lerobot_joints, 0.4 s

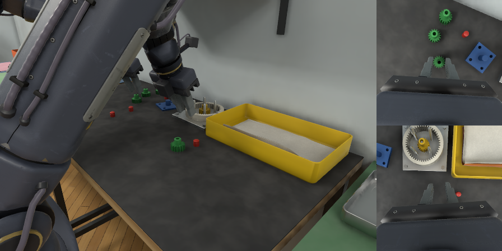R joints -3 33 34 100 -61 55 -119, 517 -47 895, 43 2 -90, 6 -100 0, 28. L joints 30 33 42 93 -64 53 -132, 580 272 869, 41 9 -91, 21 -98 0, 29. Torso joints 388. Base. Camera 60 -515 1144, 64 65 -41, 71 -71 -1
{"right_j1.pos": -3.2, "right_j2.pos": 33.5, "right_j3.pos": 34.4, "right_j4.pos": 99.6, "right_j5.pos": -61.0, "right_j6.pos": 55.0, "right_j7.pos": -118.6, "right_grip.pos": 26, "left_j1.pos": 29.7, "left_j2.pos": 33.4, "left_j3.pos": 42.4, "left_j4.pos": 92.6, "left_j5.pos": -63.9, "left_j6.pos": 53.1, "left_j7.pos": -131.8, "left_grip.pos": 26, "t1.pos": 387.7, "forward.pos": 0.0, "left.pos": 0.0, "turn_left.pos": 0.0}

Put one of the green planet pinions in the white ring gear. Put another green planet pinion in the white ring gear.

{"right_j1.pos": 1.5, "right_j2.pos": 24.0, "right_j3.pos": 35.2, "right_j4.pos": 114.0, "right_j5.pos": -60.3, "right_j6.pos": 48.5, "right_j7.pos": -116.3, "right_grip.pos": 26, "left_j1.pos": 29.6, "left_j2.pos": 33.8, "left_j3.pos": 42.1, "left_j4.pos": 92.8, "left_j5.pos": -64.4, "left_j6.pos": 52.7, "left_j7.pos": -131.4, "left_grip.pos": 26, "t1.pos": 387.6, "forward.pos": 0.0, "left.pos": 0.0, "turn_left.pos": 0.0}
